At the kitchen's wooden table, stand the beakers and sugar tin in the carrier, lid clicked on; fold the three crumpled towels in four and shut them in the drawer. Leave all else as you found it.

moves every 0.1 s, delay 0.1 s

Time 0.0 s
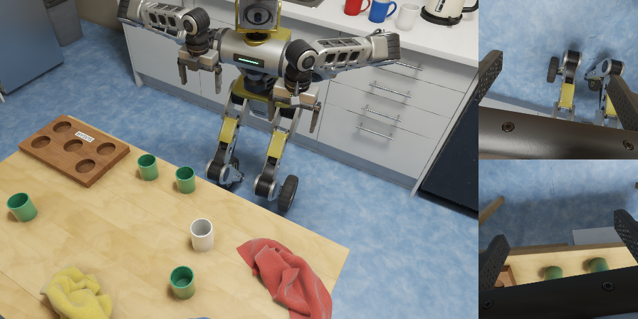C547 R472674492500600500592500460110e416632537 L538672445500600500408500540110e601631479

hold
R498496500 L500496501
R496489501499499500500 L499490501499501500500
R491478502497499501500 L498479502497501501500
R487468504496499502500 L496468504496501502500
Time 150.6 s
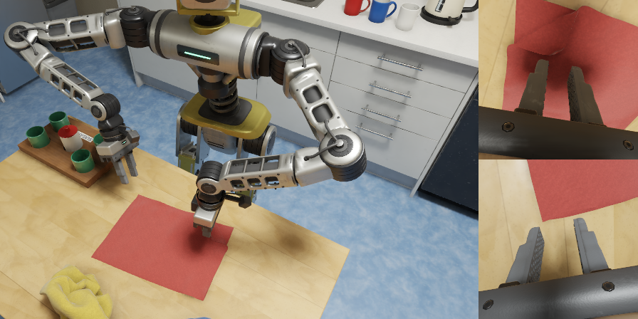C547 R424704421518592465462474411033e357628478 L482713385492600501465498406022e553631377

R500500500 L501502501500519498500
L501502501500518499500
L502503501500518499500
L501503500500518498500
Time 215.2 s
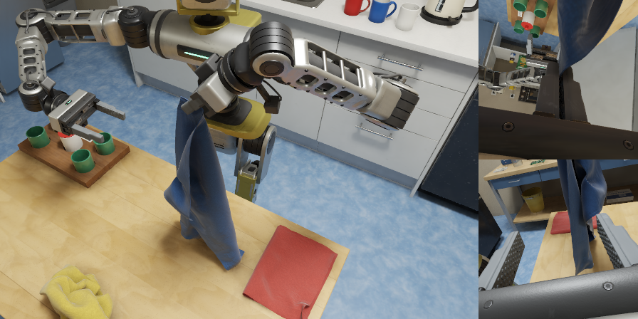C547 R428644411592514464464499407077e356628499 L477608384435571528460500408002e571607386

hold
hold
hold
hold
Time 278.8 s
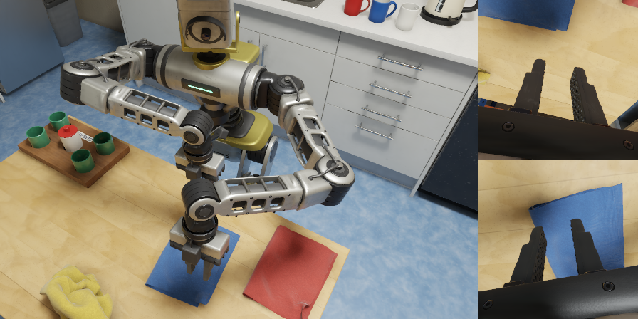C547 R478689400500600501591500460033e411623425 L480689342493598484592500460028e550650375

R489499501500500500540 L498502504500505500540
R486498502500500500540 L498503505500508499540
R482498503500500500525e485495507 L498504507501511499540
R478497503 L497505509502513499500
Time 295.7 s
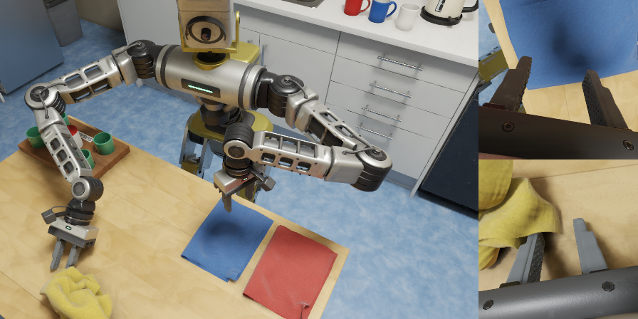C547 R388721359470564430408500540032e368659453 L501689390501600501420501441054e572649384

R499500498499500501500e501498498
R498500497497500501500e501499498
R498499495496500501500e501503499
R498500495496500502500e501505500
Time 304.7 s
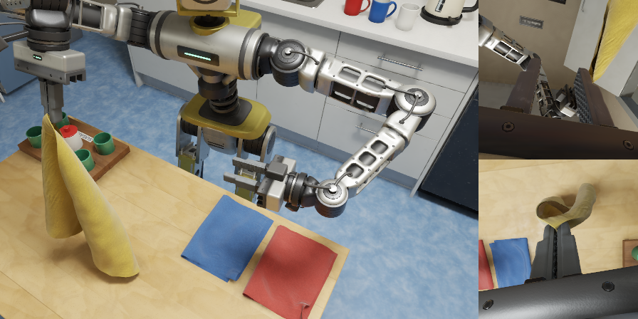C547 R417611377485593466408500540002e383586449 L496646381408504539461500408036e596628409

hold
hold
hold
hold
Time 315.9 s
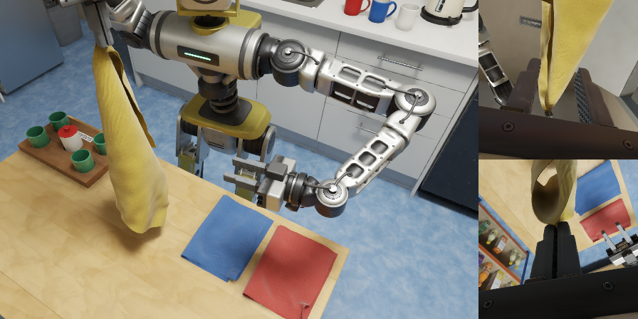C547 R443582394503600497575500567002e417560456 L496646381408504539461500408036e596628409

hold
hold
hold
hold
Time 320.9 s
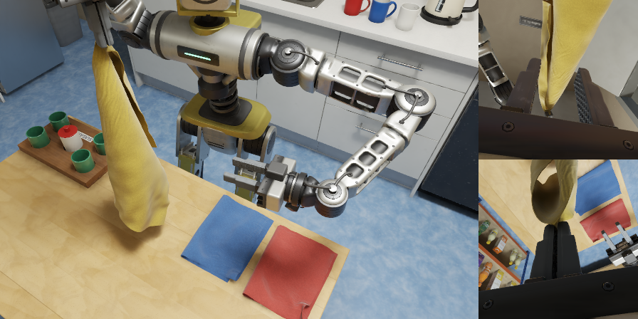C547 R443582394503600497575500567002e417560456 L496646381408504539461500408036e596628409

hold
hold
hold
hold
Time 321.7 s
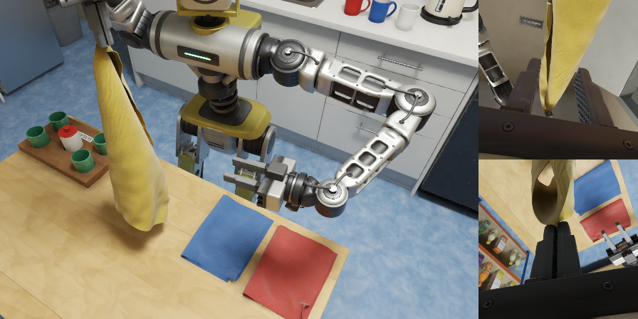C547 R443582394503600497575500567002e417560456 L496646381408504539461500408036e596628409

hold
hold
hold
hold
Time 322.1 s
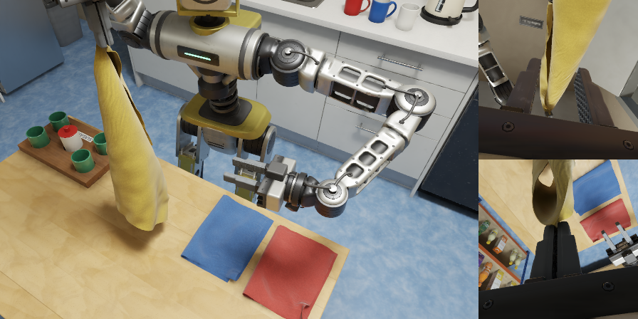C547 R443582394503600497575500567002e417560456 L496646381408504539461500408036e596628409

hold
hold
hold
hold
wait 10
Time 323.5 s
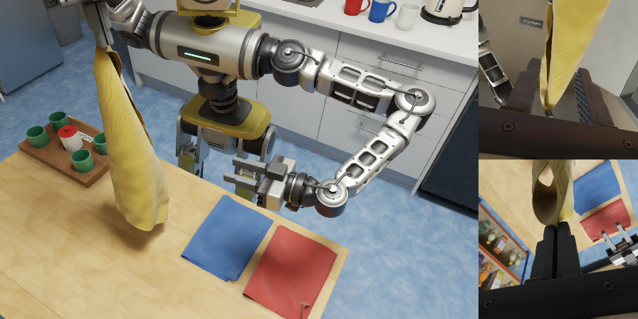C547 R443582394503600497575500567002e417560456 L496646381408504539461500408036e596628409

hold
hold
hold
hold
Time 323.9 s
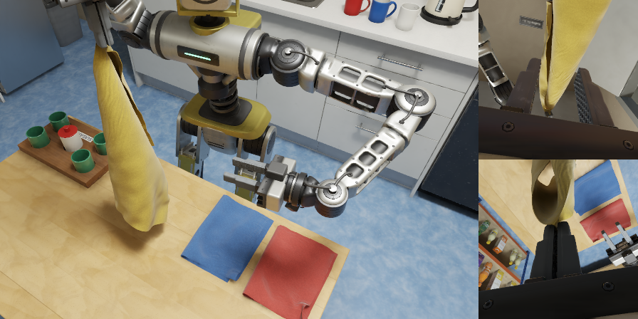C547 R443582394503600497575500567002e417560456 L496646381408504539461500408036e596628409

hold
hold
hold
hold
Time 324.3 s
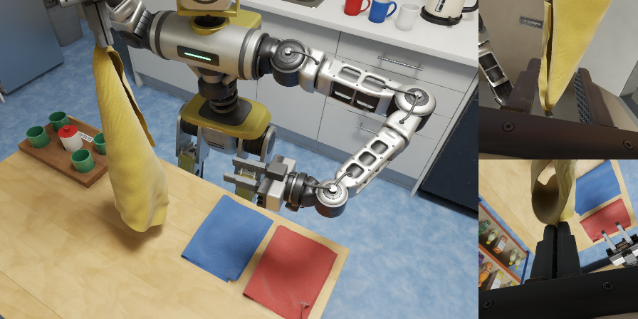C547 R443582394503600497575500567002e417560456 L496646381408504539461500408036e596628409

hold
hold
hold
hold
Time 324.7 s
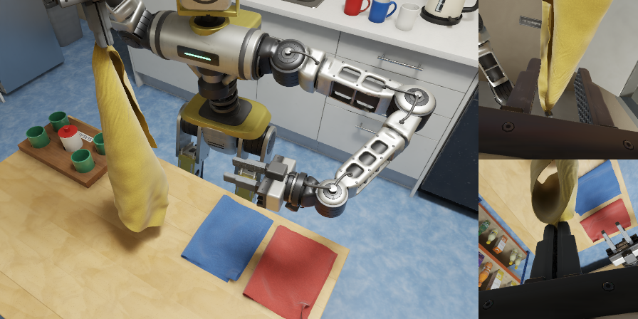C547 R443582394503600497575500567002e417560456 L496646381408504539461500408036e596628409

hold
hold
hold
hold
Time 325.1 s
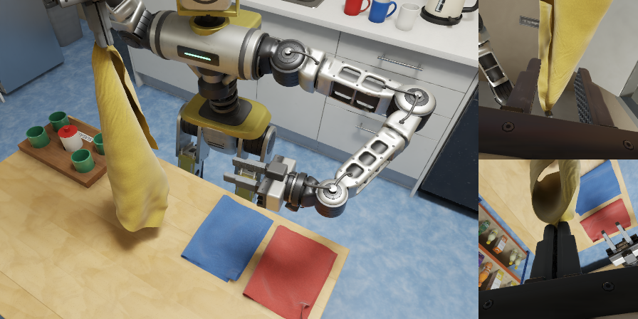C547 R443582394503600497575500567002e417560456 L496646381408504539461500408036e596628409

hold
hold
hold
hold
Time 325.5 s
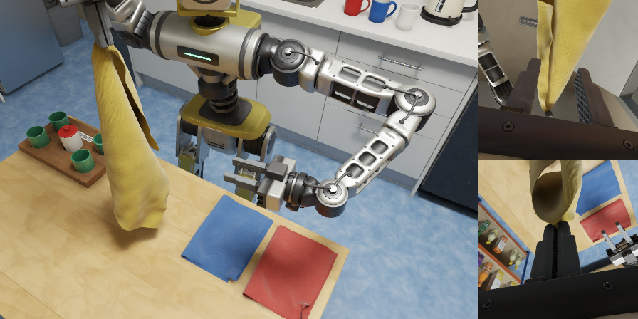C547 R443582394503600497575500567002e417560456 L496646381408504539461500408036e596628409

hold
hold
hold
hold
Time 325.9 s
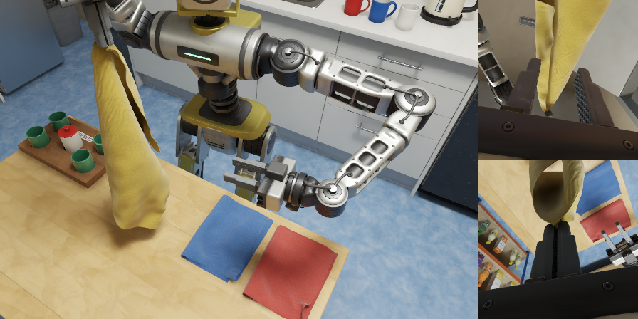C547 R443582394503600497575500567002e417560456 L496646381408504539461500408036e596628409

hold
L493502506
L484504512
L478506516
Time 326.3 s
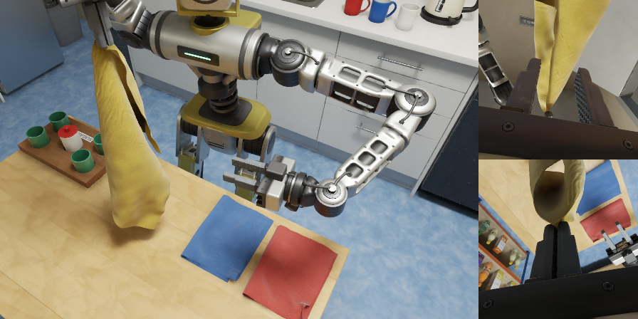C547 R443582394503600497575500567002e417560456 L495647382408504539461500408036e596628409

L475507519499501500500
L472507521
L470507522
L468507522
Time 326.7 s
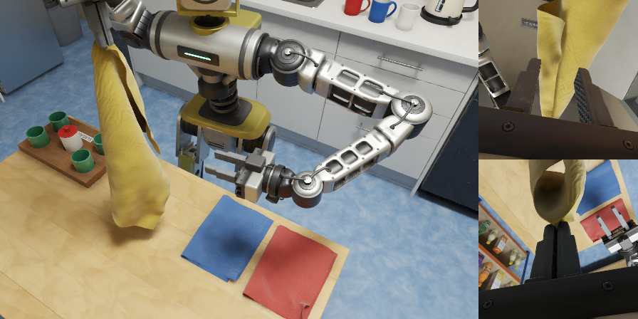C547 R443582394503600497575500567002e417560456 L484650390409504540460500408036e594631406

L468506521
L469505518
L471505515
L475504513
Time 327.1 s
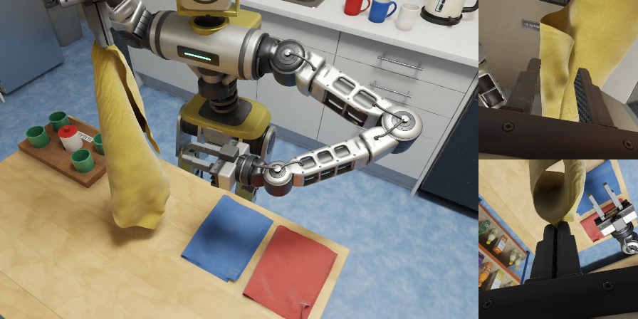C547 R443582394503600497575500567002e417560456 L469652401409504540460500408036e586639398

L480502510e486507488
L489501506e491501492
L497500502
L500500500
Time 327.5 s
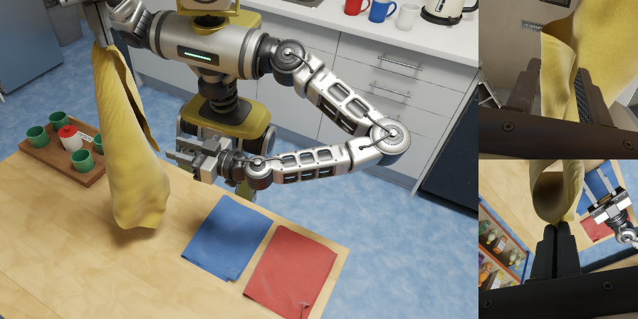C547 R443582394503600497575500567002e417560456 L462653404408504540460499408036e582640395

hold
hold
hold
hold
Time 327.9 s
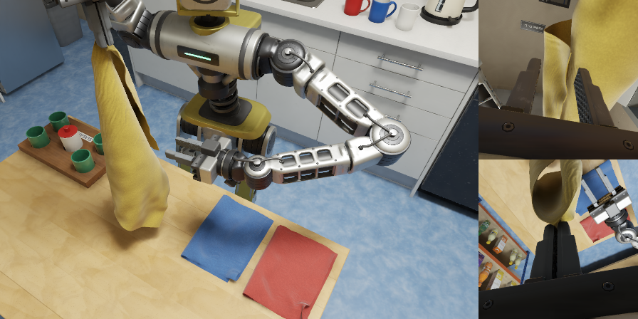C547 R443582394503600497575500567002e417560456 L462653404408504540460500408036e582640395

hold
hold
hold
hold
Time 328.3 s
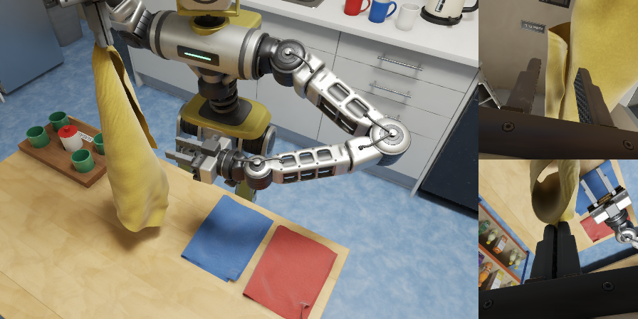C547 R443582394503600497575500567002e417560456 L462653404408504540460500408036e582640395

hold
hold
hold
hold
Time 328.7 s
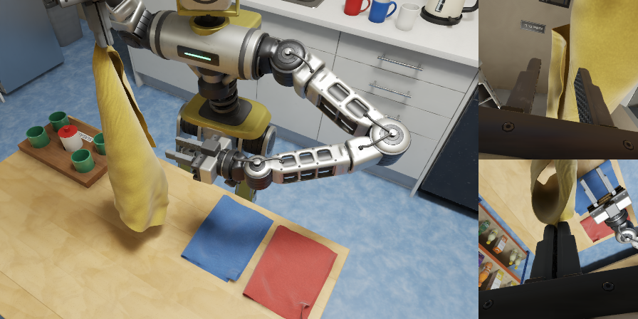C547 R443582394503600497575500567002e417560456 L462653404408504540460500408036e582640395

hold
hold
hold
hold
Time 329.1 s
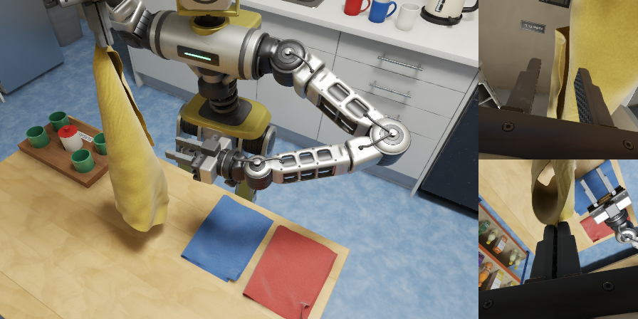C547 R443582394503600497575500567002e417560456 L462653404408504540460500408036e582640395

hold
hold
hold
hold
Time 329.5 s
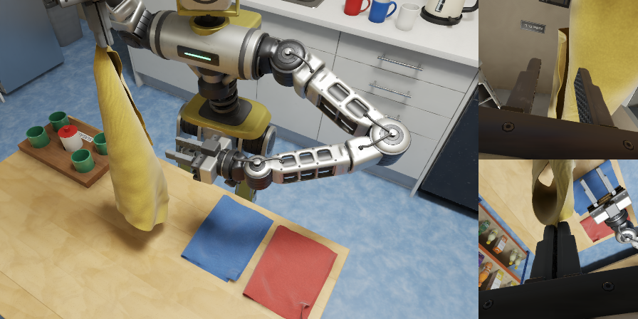C547 R443582394503600497575500567002e417560456 L462653404408504540460500408036e582640395

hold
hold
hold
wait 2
L495500502
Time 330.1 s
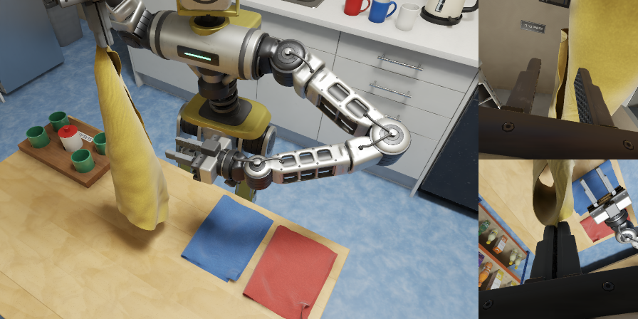C547 R443582394503600497575500567002e417560456 L462653404408504540460500408036e582640395

L490500504
L485500505
L483501506500500501500
L481501507
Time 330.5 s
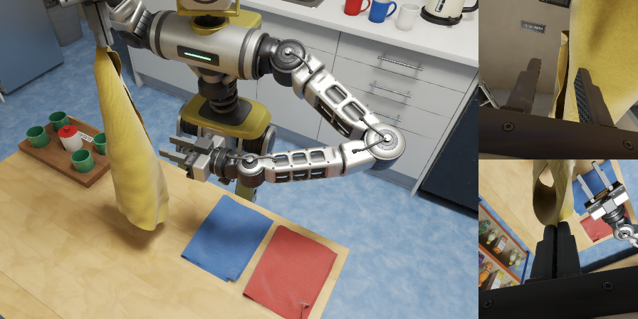C547 R443582394503600497575500567002e417560456 L456654407409503540460499408036e577643391

L482501507501500500500
L485500506
L488500504
L493500502
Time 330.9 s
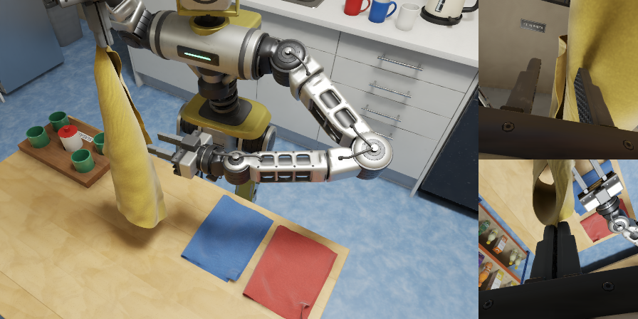C547 R443582394503600497575500567002e417560456 L450654409409503540460500408036e572645388

hold
hold
hold
hold
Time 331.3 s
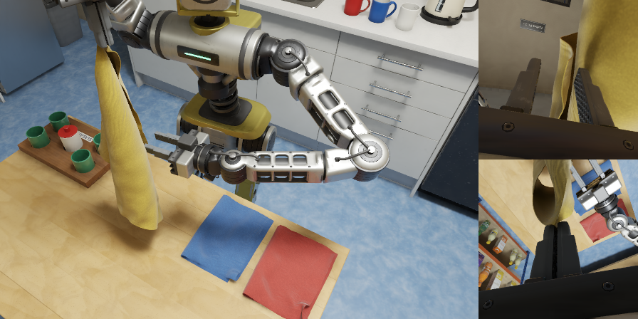C547 R443582394503600497575500567002e417560456 L448654409409503540460500408036e571645387

hold
hold
hold
hold
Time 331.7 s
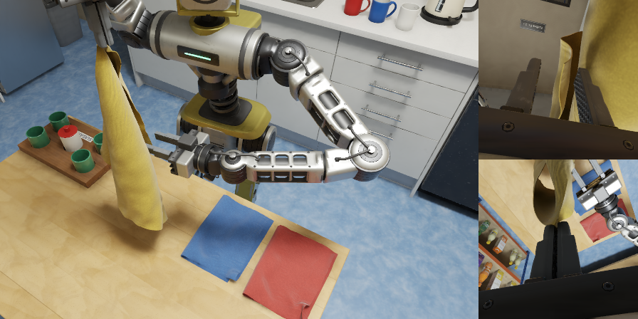C547 R443582394503600497575500567002e417560456 L448654409409503540460500408036e571645387

hold
hold
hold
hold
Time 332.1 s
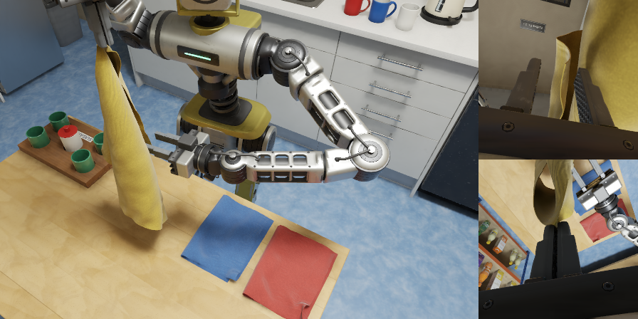C547 R443582394503600497575500567002e417560456 L448654409409503540460500408036e571645387

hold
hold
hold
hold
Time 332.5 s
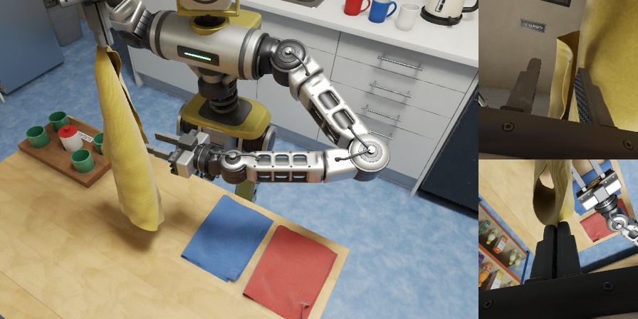C547 R443582394503600497575500567002e417560456 L448654409409503540460500408036e571645387

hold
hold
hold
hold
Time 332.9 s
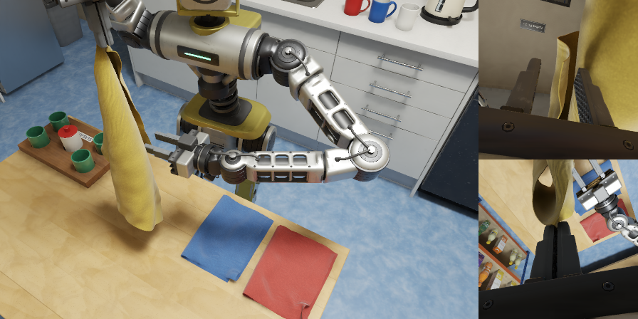C547 R443582394503600497575500567002e417560456 L448654409409503540460500408036e571645387

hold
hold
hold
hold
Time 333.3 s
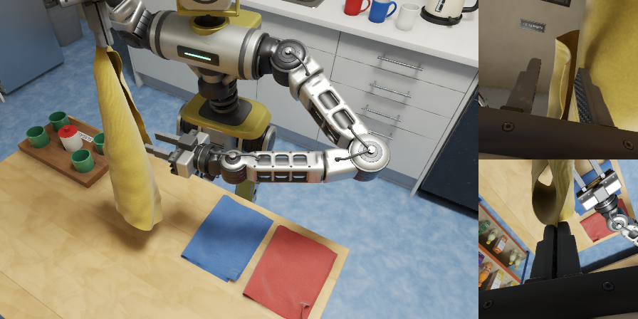C547 R443582394503600497575500567002e417560456 L448654409409503540460500408036e571645387

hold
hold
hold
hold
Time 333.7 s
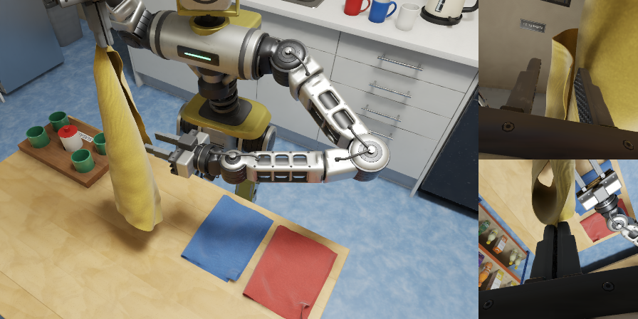C547 R443582394503600497575500567002e417560456 L448654409409503540460500408036e571645387

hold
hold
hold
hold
